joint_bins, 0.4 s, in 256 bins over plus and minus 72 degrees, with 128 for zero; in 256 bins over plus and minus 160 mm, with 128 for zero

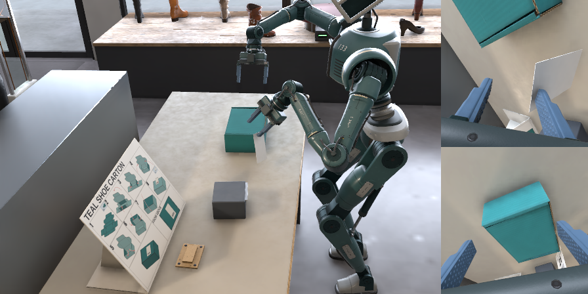R joints 106 55 -108 104 113 -60 -34, 473 -174 190, 9 44 -90, -97 23 2, 110. L joints 29 41 -33 135 25 -97 97, 452 194 158, 67 -3 -74, -53 68 -50, 59. Torso joints 390. Base. Camera 398 1821 1060, 10 -85 -52, -99 -8 -7

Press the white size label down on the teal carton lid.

128 128 128 128 128 128 128 255 123 132 130 130 128 131 128 14 128 128 128 128
